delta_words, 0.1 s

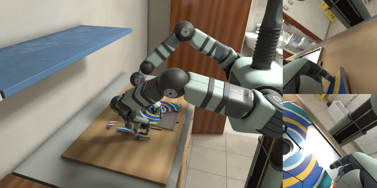R 57 583 908, -11 99 6, 94 13 -33, 50, tips 12 -4 104, 12 82 105, 6 36 62, -9 34 55. L 3 602 771, 0 100 0, -89 0 -46, 19, tips 13 -17 104, 14 -60 105, 5 -37 56, -8 -34 50. Base. Camera 639, 0 46 89, 100 0 0

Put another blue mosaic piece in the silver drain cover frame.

R up 13 away 18 cw 6 close 6t500505500i500495500m500500500r500500500 L right 11 up 17 away 14 tipaway 1 ccw 5 tipright 1 close 15t501485497i501514497m500500498r500500499 B500500500
